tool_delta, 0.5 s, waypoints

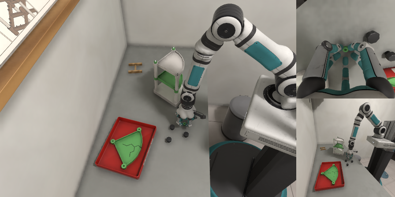R 158 1076 718, 0 100 0, -100 0 -2, 30, tips 0 -23 146, 22 -7 147, 13 19 147, -14 18 147, -21 -7 146. Base. Camera 1110, -4 77 64, 100 5 0

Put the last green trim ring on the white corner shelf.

R500499520500500499499t500501500i500500500m500500499r500500500l499500500 B500500500
